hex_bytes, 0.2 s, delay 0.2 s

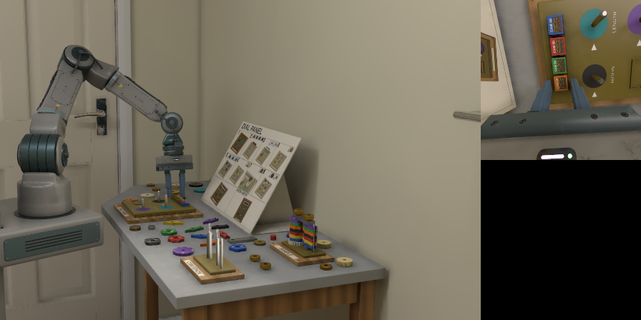R -200 466 1990, 7 98 -19, -93 0 -38, 31. Base. Camera 513, 0 18 98, 100 -1 0

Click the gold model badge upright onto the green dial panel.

6086377D28067C77F2B86800800800
